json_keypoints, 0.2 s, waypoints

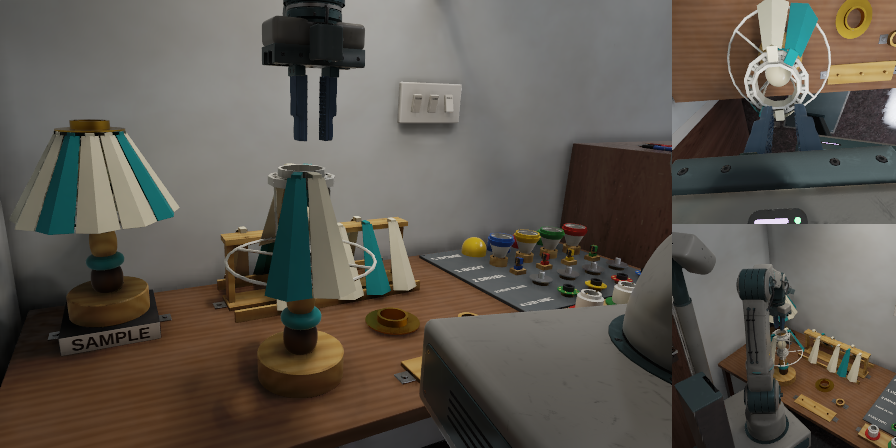R 354 296 1119, -1 0 -100, 24 -97 0, 22. Base. Camera -206 389 1157, 94 -21 -26, -21 -98 2
{"arm": {"points": [355.8, 296.3, 1238.6, 349.2, 316.4, 1118.6, 359.3, 275.7, 1118.6]}, "base": [0.0, 0.0, 0.000]}

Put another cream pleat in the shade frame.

{"arm": {"points": [408.7, 290.9, 1233.5, 401.9, 311.0, 1113.5, 412.6, 270.3, 1113.5]}}
